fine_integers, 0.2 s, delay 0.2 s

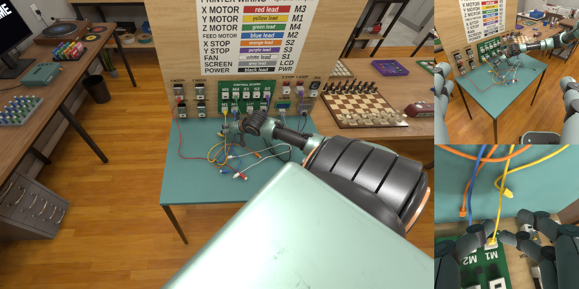R 515 -505 96, 67 -11 -73, 36 91 19, 15, tips 0 -23 146, 12 21 147, -12 -3 139. L 430 127 554, 0 -96 -29, -100 0 0, 126, tips 0 75 145, 12 -74 147, -12 -74 147. Base. Camera 107 -53 746, 45 -42 -78, -68 -73 0
51527,-50504,9607,5346,23320,552,1464,0,-2270,14587,1151,2063,14691,-1152,-257,13885,42980,12669,55428,14242,-14215,10529,12610,0,7511,14546,1152,-7406,14655,-1151,-7406,14654,0,0,0

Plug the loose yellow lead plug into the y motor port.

53151,-51148,6044,5333,23294,520,1455,0,-2215,14544,1152,2096,14700,-1152,-280,13873,43071,12707,55376,14235,-14197,10521,12610,0,7515,14544,1152,-7409,14652,-1152,-7410,14652,1,7,3
